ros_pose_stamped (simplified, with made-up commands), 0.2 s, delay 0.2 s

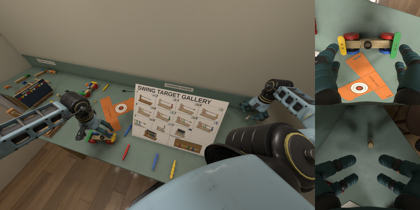R 162 -707 61, 0 0 -100, -100 6 0, 32, tips 19 -24 109, 19 24 109, -19 24 109, -19 -24 109. L 494 72 98, 3 4 -100, 57 82 4, 105, tips 19 63 131, 19 -59 133, -19 -63 131, -19 64 131. Base. Head -32 50. Camera 118 -43 618, 54 -34 -77, -53 -85 0
right_pose: {position: {x: 0.1616, y: -0.7067, z: 0.0607}, orientation: {x: 0.687, y: -0.727, z: 0.002, w: 0.001}}
right_gripper: {position: 0.0320}
right_thumb: {thumb_x: 0.0186, thumb_y: -0.0241, thumb_z: 0.1089}
right_index: {index_x: 0.0186, index_y: 0.0241, index_z: 0.1089}
right_middle: {middle_x: -0.0186, middle_y: 0.0240, middle_z: 0.1089}
right_ring: {ring_x: -0.0186, ring_y: -0.0238, ring_z: 0.1094}
left_pose: {position: {x: 0.4944, y: 0.0722, z: 0.0979}, orientation: {x: 0.300, y: 0.954, z: 0.021, w: 0.007}}
left_gripper: {position: 0.1054}
left_thumb: {thumb_x: 0.0186, thumb_y: 0.0629, thumb_z: 0.1311}
left_index: {index_x: 0.0186, index_y: -0.0588, index_z: 0.1326}
left_middle: {middle_x: -0.0186, middle_y: -0.0630, middle_z: 0.1310}
left_ring: {ring_x: -0.0186, ring_y: 0.0635, ring_z: 0.1310}
base: {forward: 0.0000, left: 0.0000, turn_left: 0.000}
head: {pan: -0.556, tilt: 0.872}

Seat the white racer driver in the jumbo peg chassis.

right_pose: {position: {x: 0.1550, y: -0.7150, z: 0.0317}, orientation: {x: 0.687, y: -0.727, z: -0.001, w: 0.001}}
right_gripper: {position: 0.0316}
right_thumb: {thumb_x: 0.0186, thumb_y: -0.0236, thumb_z: 0.1094}
right_index: {index_x: 0.0186, index_y: 0.0241, index_z: 0.1088}
right_middle: {middle_x: -0.0186, middle_y: 0.0236, middle_z: 0.1088}
right_ring: {ring_x: -0.0186, ring_y: -0.0238, ring_z: 0.1093}
left_pose: {position: {x: 0.4944, y: 0.0721, z: 0.0974}, orientation: {x: 0.301, y: 0.954, z: 0.021, w: 0.007}}
left_index: {index_x: 0.0186, index_y: -0.0592, index_z: 0.1320}
left_middle: {middle_x: -0.0186, middle_y: -0.0627, middle_z: 0.1312}
left_ring: {ring_x: -0.0186, ring_y: 0.0641, ring_z: 0.1309}
base: {forward: 0.0000, left: -0.0001, turn_left: 0.000}
